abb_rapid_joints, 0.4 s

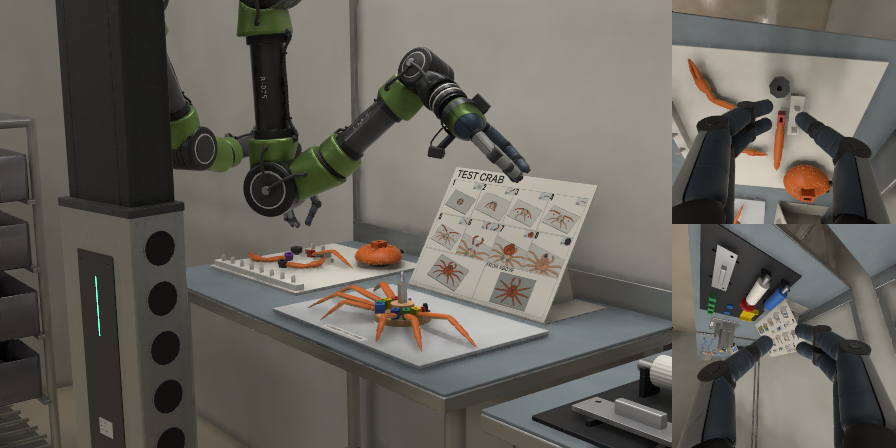R joints 62 -6 137 -39 -85 -90, 228 -636 1229, 34 -63 -70, 86 50 -4, 25, tips 0 -21 145, 12 20 147, -12 21 147. L joints 13 18 77 16 -61 156, 627 320 979, -5 -3 -100, 99 -15 -4, 24, tips 0 21 145, 12 -20 146, -12 -21 147. Torso joints 816. Base. Camera -1071 -1538 1436, 69 70 -18, 71 -70 -2
T_ROB_R: MoveAbsJ [62.5,-5.8,137.5,-39.4,-85.3,-90.1], vmax, fine, tool0;
T_ROB_R: g_MoveTo 24.8;
T_ROB_R: Set_thumb [0.0,-21.2,145.5];
T_ROB_R: Set_index [11.5,20.4,146.7];
T_ROB_R: Set_middle [-11.5,20.9,146.9];
T_ROB_L: MoveAbsJ [12.6,18.1,77.4,16.1,-61.2,156.2], vmax, fine, tool0;
T_ROB_L: g_MoveTo 24.4;
T_ROB_L: Set_thumb [0.0,21.2,144.9];
T_ROB_L: Set_index [11.5,-20.2,146.4];
T_ROB_L: Set_middle [-11.5,-20.5,146.9];
Set_torso [815.9];
Set_base [0.0,0.0,0.0];

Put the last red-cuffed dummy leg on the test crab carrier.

T_ROB_R: MoveAbsJ [61.4,-6.6,138.8,-40.3,-85.9,-89.8], vmax, fine, tool0;
T_ROB_R: Set_thumb [0.0,-21.0,144.8];
T_ROB_R: Set_index [11.5,20.9,146.7];
T_ROB_R: Set_middle [-11.5,21.0,146.8];
T_ROB_L: MoveAbsJ [13.3,18.6,76.2,16.7,-60.8,155.3], vmax, fine, tool0;
T_ROB_L: g_MoveTo 24.3;
T_ROB_L: Set_thumb [0.0,20.3,144.9];
T_ROB_L: Set_index [11.5,-19.6,146.4];
T_ROB_L: Set_middle [-11.5,-20.2,146.9];
Set_base [-14.7,-84.2,0.1];
